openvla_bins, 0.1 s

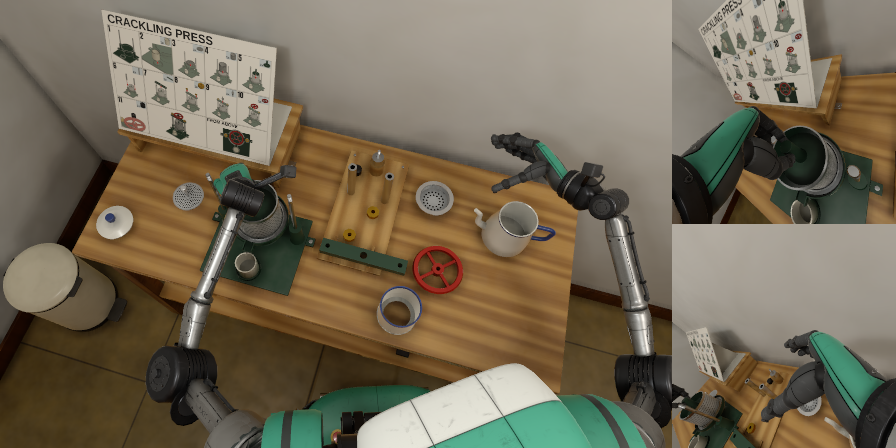R 336 -127 1012, -90 6 44, 13 -91 39, 96, tips 15 -12 123, 21 106 124, 4 106 125, -13 107 122, -28 104 102. L -195 -68 1106, 7 36 93, 48 81 -35, 7, tips 15 -31 124, 15 -61 125, 6 -45 63, -10 -43 56, -22 -42 51. Base. Camera 1202, 0 -40 -92

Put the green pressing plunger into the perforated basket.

128 128 128 128 128 128 255 128 128 128 128 128 128 128 128 128 128 128 128 128 128 128 128 131 135 128 128 128 0 128 128 128 128 128 128 128 128 128 128 128 128 128 128 128 128 128 128
